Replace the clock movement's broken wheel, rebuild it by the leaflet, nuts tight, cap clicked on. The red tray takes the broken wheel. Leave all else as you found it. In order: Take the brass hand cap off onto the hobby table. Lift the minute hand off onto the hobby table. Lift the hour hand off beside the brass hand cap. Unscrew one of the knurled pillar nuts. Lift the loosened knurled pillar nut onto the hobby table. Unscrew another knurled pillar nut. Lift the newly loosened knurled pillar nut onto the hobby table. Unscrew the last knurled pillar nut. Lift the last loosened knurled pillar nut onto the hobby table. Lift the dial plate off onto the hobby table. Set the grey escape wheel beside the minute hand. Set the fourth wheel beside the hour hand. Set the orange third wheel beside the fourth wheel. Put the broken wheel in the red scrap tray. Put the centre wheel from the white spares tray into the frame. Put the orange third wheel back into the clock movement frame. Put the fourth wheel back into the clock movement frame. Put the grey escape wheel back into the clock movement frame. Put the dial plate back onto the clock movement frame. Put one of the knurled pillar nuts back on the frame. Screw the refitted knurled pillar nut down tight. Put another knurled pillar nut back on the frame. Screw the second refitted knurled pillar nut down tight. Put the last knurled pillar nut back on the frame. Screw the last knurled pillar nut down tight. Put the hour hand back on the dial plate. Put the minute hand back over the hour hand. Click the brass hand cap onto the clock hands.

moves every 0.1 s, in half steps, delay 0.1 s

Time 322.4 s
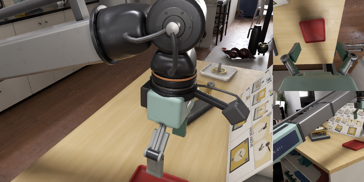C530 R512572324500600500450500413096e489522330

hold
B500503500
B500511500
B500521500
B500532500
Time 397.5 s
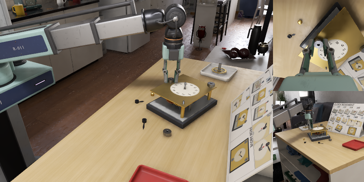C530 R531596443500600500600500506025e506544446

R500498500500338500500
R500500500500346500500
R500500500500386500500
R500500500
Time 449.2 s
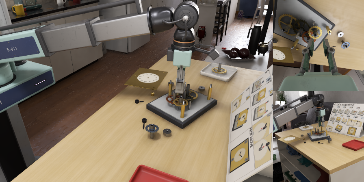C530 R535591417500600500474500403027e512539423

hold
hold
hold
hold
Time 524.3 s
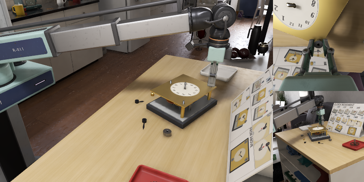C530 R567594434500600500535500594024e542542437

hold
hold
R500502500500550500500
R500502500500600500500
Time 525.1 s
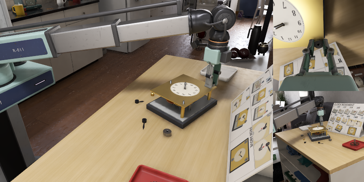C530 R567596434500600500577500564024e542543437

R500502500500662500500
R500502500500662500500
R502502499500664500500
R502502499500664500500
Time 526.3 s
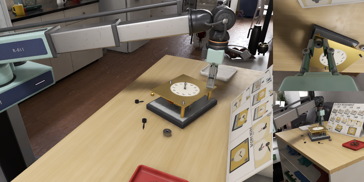C530 R567596434500600500449500414024e542543437

R502502499500662500500
R501500497500664500500
R501500497500664500500
R501502497500664500500
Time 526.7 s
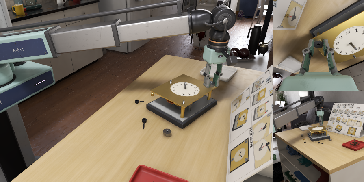C530 R567596434500600500403500475024e542543437

R501500497500662500500
R501500497500662500500
R501500497500662500500
R501502497500656500510
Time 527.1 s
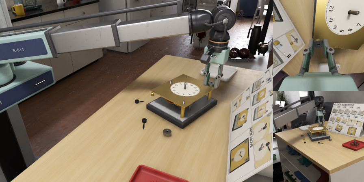C530 R567596434500600500428500569024e542543437

R499502498500614500500
R499502498500566500500
hold
R500498500
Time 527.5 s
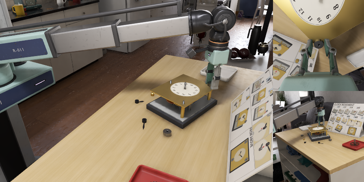C530 R567597434500600500485500599033e542544437

hold
hold
hold
R500500500500450500500
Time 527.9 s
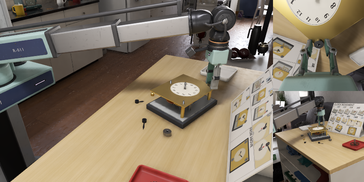C530 R567596434500600500492500600034e542543437

R500500500500400500500
R500500500500360500500
R500500500500346500500
R500500500500340500500
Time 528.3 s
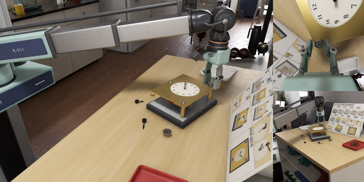C530 R567596434500600500453500588034e542543437

R500500500500338500500
R500500500500338500500
R500500500500338500500
R500500500500336500500
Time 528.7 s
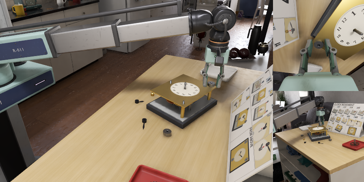C530 R567596434500600500400500508034e542543437

R500500500500336500500
R500500500500336500500
R500500500500338500500
R500500500500338500500
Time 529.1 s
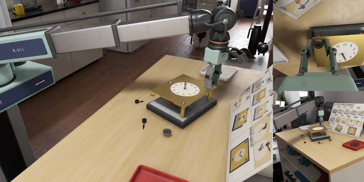C530 R567596434500600500432500427034e543543437

R500500500500338500500
R500500500500338500500
R500500500500338500500
R500500500500338500500
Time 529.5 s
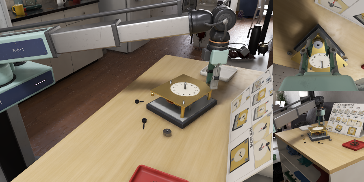C530 R567596434500600500514500401034e543543437

R500500500500336500500
R500500500500336500500
R500500500500336500500
R500500500500338500500
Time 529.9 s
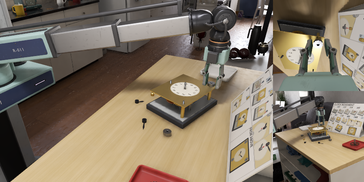C530 R567596434500600500587500450034e543543437

R500502500500346500466
R500502500500388500500
R500500500500436500500
hold
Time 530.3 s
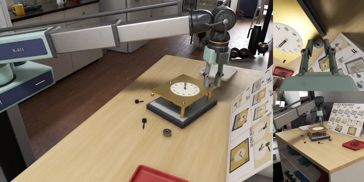C530 R567596434500600500598500519031e543543437

hold
hold
R500500500500508500500
R500500500500550500500
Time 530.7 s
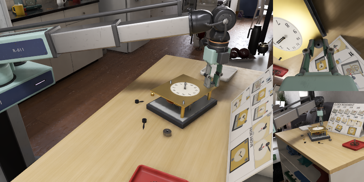C530 R567596434500600500595500530024e543543437

R500500500500598500500
R501500502500634500500
R501500502500652500500
R501500502500658500500
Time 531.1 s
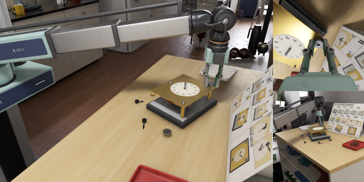C530 R567596434500600500598500479024e543544437

R503500501500662500500
R503500501500662500500
R503500501500664500500
R503500501500664500500
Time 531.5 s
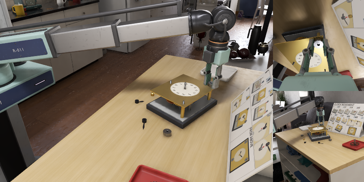C530 R567597434500600500546500411024e542544437

R504500500500664500500
R504500498500662500500
R504500498500662500500
R504500498500662500500
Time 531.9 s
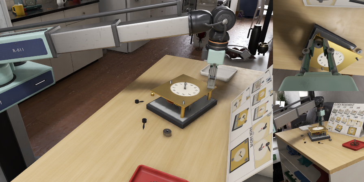C530 R567597434500600500459500409024e542544437

R504500498498662501500
R504500498498664501500
R503500496498664501500
R503500496497664499500
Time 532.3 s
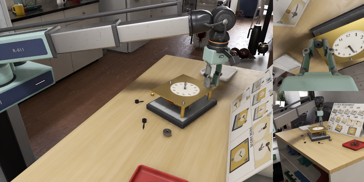C530 R567597434500600501403500476024e542544437

R501500497497662499500
R501500497498662501500
R501500497500662500500
R501500497500664500500
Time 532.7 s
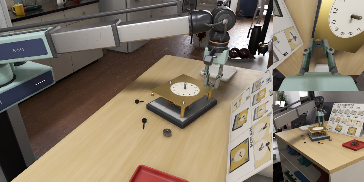C530 R567597434500600500420500561024e543544437

R501500497500656500510
R499500498500614500500
hold
hold
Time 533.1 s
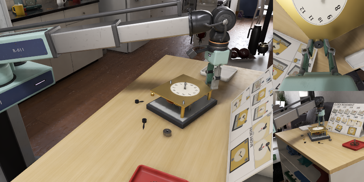C530 R567597434500600500485500599035e543544437

hold
R500500500
R500500500500502500500
hold
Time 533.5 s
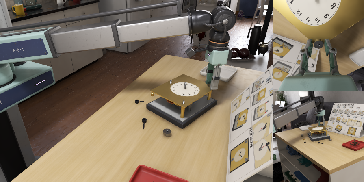C530 R567597434500600500492500600034e542544437

hold
hold
R500500500500450500500
R500500500500400500500
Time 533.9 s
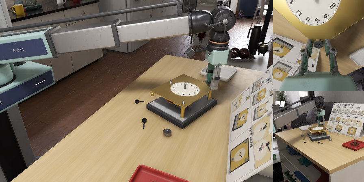C530 R567597434500600500492500600034e542544437

R500500500500360500500
R500500500500346500500
R500500500500340500500
R500500500500338500500
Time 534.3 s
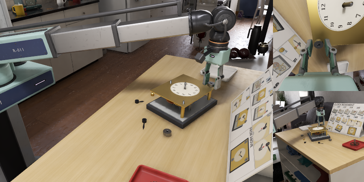C530 R567597434500600500427500569034e542544437

R500500500500336500500
R500500500500336500500
R500500500500338500500
R500500500500338500500
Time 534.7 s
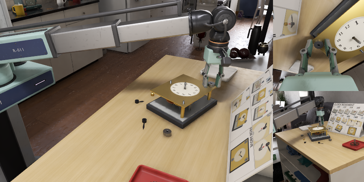C530 R567597434500600500401500486034e543544437

R500500500500338500500
R500500500500338500500
R500500500500338500500
R500500500500338500500
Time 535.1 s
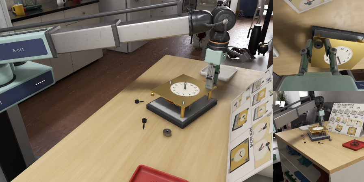C530 R567597434500600500440500420034e543544437

R500500500500336500500
R500500500500336500500
R500500500500336500500
R500500500500338500500
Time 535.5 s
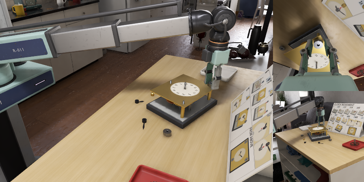C530 R567597434500600500536500407034e543544437

R500500500500338500500
R500500500500338500500
R500500500500338500500
R500500500500346500466
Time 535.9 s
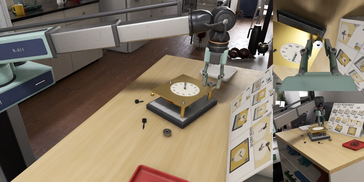C530 R567597434500600500595500470034e543544437

R500500500500386500500
hold
hold
R500500500500500500500
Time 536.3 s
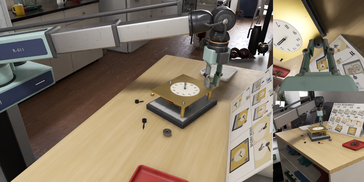C530 R567597434500600500596500527024e543544437

R500500500500546500500
R500500500500596500500
R500500500500636500500
R502500499500654500500
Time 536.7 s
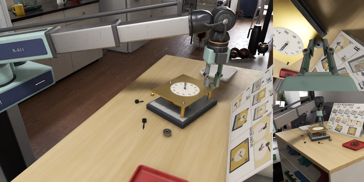C530 R567597434500600500600500510024e543544437

R502500499500660500500
R502500499500662500500
R502500499500662500500
R502500499500662500500
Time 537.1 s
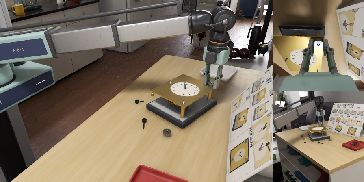C530 R567597434500600500564500423024e542544437

R502500499500662500500
R502500499500662500500
R502500499500664500500
R502500499500664500500
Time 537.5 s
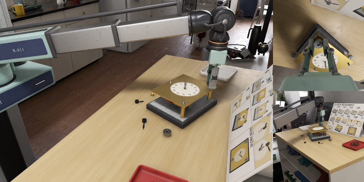C530 R567597434500600500491500400024e542544437

R502500499500664500500
R502500499500662500500
R502500499500662500500
R502500499500662500500
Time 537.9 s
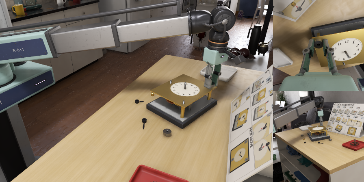C530 R567597434500600500411500455024e542544437

R501500497500664500500
R501500497500664500500
R501500497500664500500
R501500497500662500500
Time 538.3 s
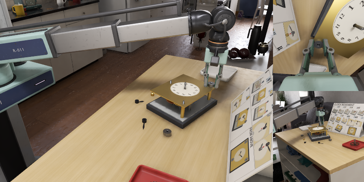C530 R567597434500600500405500531024e542544437

R501500497500662500500
R501500497500654500510
R501500497500614500500
hold
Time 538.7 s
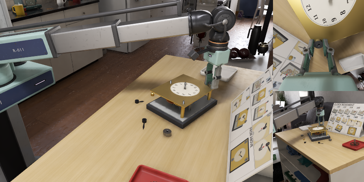C530 R567597434500600500473500596025e542544437

R500500500500528500500
hold
hold
hold
